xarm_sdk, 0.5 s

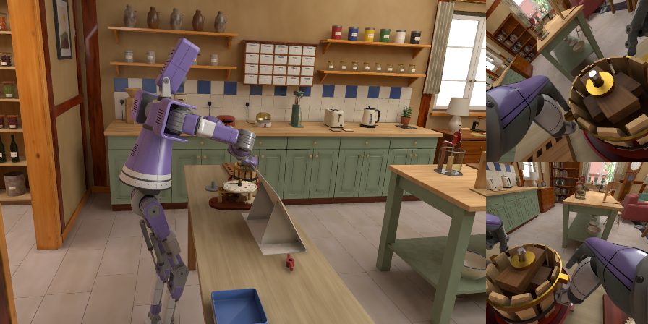R 530 -13 132, 20 45 -87, 93 -37 2, 32, tips 15 14 124, 15 80 126, 6 43 74, -10 40 66. L 593 149 132, 6 8 -99, -93 37 -3, 13, tips 15 -27 124, 15 -67 126, 6 -43 74, -10 -40 66. Base. Camera -628 -1762 779, 52 81 -27, 85 -53 5
right.set_servo_cartesian([529.7, -13.5, 132.3, 178.4, -29.6, 69.3])
right.set_gripper_position(287)
right.move_thumb(15.1, 14.0, 124.3)
right.move_index(15.2, 79.6, 125.6)
right.move_middle(6.1, 43.3, 74.2)
right.move_ring(-9.9, 40.3, 65.9)
left.set_servo_cartesian([592.5, 148.8, 132.2, -178.5, 5.5, -111.3])
left.set_gripper_position(117)
left.move_thumb(14.6, -26.8, 124.3)
left.move_index(15.3, -66.6, 125.7)
left.move_middle(6.2, -43.4, 74.2)
left.move_ring(-9.8, -40.3, 65.8)
base.move(0.0, 0.0, 0.0)

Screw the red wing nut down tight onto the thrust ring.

right.set_servo_cartesian([525.1, -24.4, 173.7, 178.7, -29.2, 69.6])
right.set_gripper_position(288)
right.move_thumb(15.2, 14.6, 124.2)
right.move_index(15.3, 79.6, 125.6)
right.move_middle(6.1, 43.2, 74.2)
right.move_ring(-9.9, 40.2, 65.9)
left.set_servo_cartesian([578.0, 163.7, 170.7, -178.5, 5.5, -111.3])
left.set_gripper_position(118)
left.move_thumb(14.7, -26.4, 124.3)
left.move_index(14.7, -66.1, 125.4)
left.move_middle(6.0, -43.8, 74.0)
left.move_ring(-9.9, -40.4, 65.7)
base.move(-0.1, -0.1, 0.0)
